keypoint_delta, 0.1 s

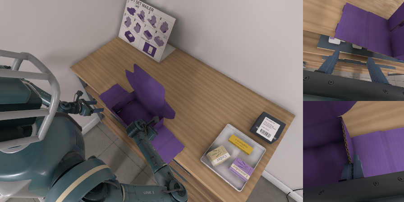R -3 940 428, 40 84 37, 68 0 -73, 3. L -338 974 601, 63 63 45, 66 -15 -73, 69. Base. Camera 1811, -1 84 55, 100 2 0

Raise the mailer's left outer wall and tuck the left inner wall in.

R499507499503500496497500503 L514518516502499498496501504 B500500500
